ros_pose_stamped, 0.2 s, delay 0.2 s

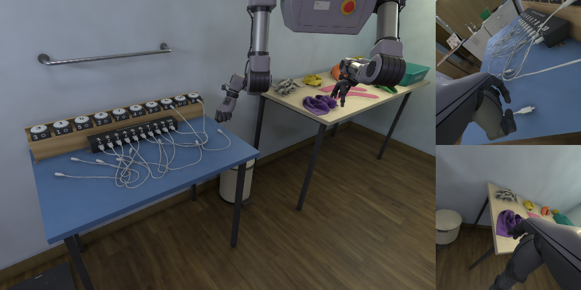R 190 -250 205, 0 0 -100, 100 0 0, 96, tips 15 -12 123, 26 105 124, 5 106 125, -16 106 122, -40 102 103. L 159 333 66, 4 -6 -100, 80 -59 7, 4, tips 16 -33 107, 22 -60 109, 5 -44 74, -11 -40 65, -27 -37 59. Base. Camera -1060 369 695, 84 -1 -54, 1 -100 4
right_pose: {position: {x: 0.1896, y: -0.2501, z: 0.2048}, orientation: {x: -0.707, y: -0.707, z: 0.000, w: 0.001}}
right_gripper: {position: 0.0960}
right_thumb: {thumb_x: 0.0150, thumb_y: -0.0121, thumb_z: 0.1231}
right_index: {index_x: 0.0259, index_y: 0.1054, index_z: 0.1244}
right_middle: {middle_x: 0.0050, middle_y: 0.1063, middle_z: 0.1253}
right_ring: {ring_x: -0.0161, ring_y: 0.1062, ring_z: 0.1217}
right_little: {little_x: -0.0397, little_y: 0.1020, little_z: 0.1032}
left_pose: {position: {x: 0.1595, y: 0.3328, z: 0.0665}, orientation: {x: 0.892, y: 0.450, z: 0.006, w: 0.037}}
left_gripper: {position: 0.0036}
left_thumb: {thumb_x: 0.0159, thumb_y: -0.0331, thumb_z: 0.1075}
left_index: {index_x: 0.0220, index_y: -0.0596, index_z: 0.1086}
left_middle: {middle_x: 0.0050, middle_y: -0.0436, middle_z: 0.0736}
left_ring: {ring_x: -0.0113, ring_y: -0.0401, ring_z: 0.0651}
left_little: {little_x: -0.0270, little_y: -0.0375, little_z: 0.0592}
base: {forward: 0.0000, left: 0.0000, turn_left: 0.000}

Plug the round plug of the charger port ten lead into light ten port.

right_pose: {position: {x: 0.1901, y: -0.2502, z: 0.2048}, orientation: {x: -0.707, y: -0.707, z: 0.000, w: 0.000}}
left_pose: {position: {x: 0.1506, y: 0.3353, z: 0.0256}, orientation: {x: 0.870, y: 0.491, z: 0.003, w: 0.032}}
left_gripper: {position: 0.0064}
left_thumb: {thumb_x: 0.0158, thumb_y: -0.0312, thumb_z: 0.1084}
left_index: {index_x: 0.0221, index_y: -0.0619, index_z: 0.1099}
left_middle: {middle_x: 0.0050, middle_y: -0.0437, middle_z: 0.0737}
left_ring: {ring_x: -0.0113, ring_y: -0.0401, ring_z: 0.0660}
left_little: {little_x: -0.0273, little_y: -0.0374, little_z: 0.0595}
base: {forward: 0.0000, left: 0.0001, turn_left: 0.000}
